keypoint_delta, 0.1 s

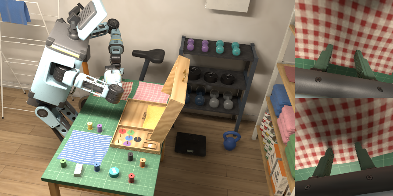R -213 1267 1838, -1 100 2, 98 1 -17, 46. L -186 1267 2018, 0 100 1, -98 0 17, 46. Base. Camera 1280, 3 57 82, 100 -4 0

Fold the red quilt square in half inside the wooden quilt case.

R500505500496500501504500499 L500505500496500501504500499 B500500500
